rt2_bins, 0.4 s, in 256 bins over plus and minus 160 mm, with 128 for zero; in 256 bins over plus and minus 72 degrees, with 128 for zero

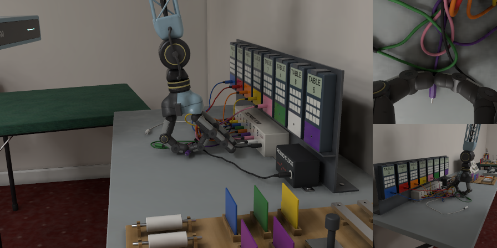R 658 -37 8, 13 -1 -99, 98 -12 13, 0, tips 0 -13 156, 30 118 163, 0 8 159, -30 119 162. Base. Camera 704 -1193 411, -5 96 -27, 100 4 -3

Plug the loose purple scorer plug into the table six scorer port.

0 125 100 142 127 127 128 254 128 129 128 128 122 132 128 127 128 128 123 131 128 128 128
